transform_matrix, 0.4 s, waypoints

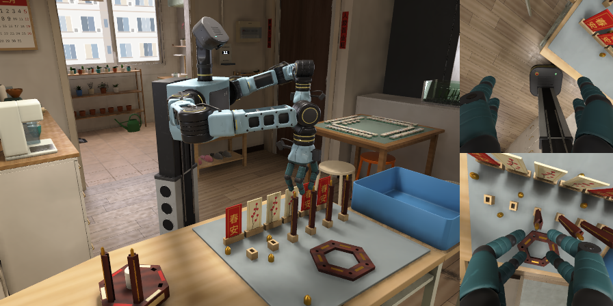R 522 -327 204, 0 -1 -100, 36 93 -1, 30, tips 19 -23 131, 19 23 131, -19 23 131, -19 -23 131. L 431 131 290, 0 0 -100, 0 -100 0, 112, tips 19 66 131, 19 -66 131, -19 -66 131, -19 66 131. Base. Camera 677 -1262 620, -36 88 -32, 93 37 -1
right matrix: -0.934 0.358 -0.003 0.522 0.358 0.934 -0.011 -0.327 -0.001 -0.011 -1.000 0.204; gripper: 0.030; thumb: 0.019 -0.023 0.131; index: 0.019 0.023 0.131; middle: -0.019 0.023 0.131; ring: -0.019 -0.023 0.131
left matrix: 1.000 0.001 -0.002 0.431 0.001 -1.000 0.001 0.131 -0.002 -0.001 -1.000 0.290; gripper: 0.112; thumb: 0.019 0.066 0.131; index: 0.019 -0.066 0.131; middle: -0.019 -0.066 0.131; ring: -0.019 0.066 0.131
base: 0.000 0.000 0.000

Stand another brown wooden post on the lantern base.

right matrix: -0.937 0.348 0.003 0.527 0.348 0.937 0.000 -0.326 -0.003 0.001 -1.000 0.156; middle: -0.019 0.022 0.131
left matrix: 1.000 0.001 -0.001 0.430 0.001 -1.000 0.001 0.130 -0.001 -0.001 -1.000 0.291
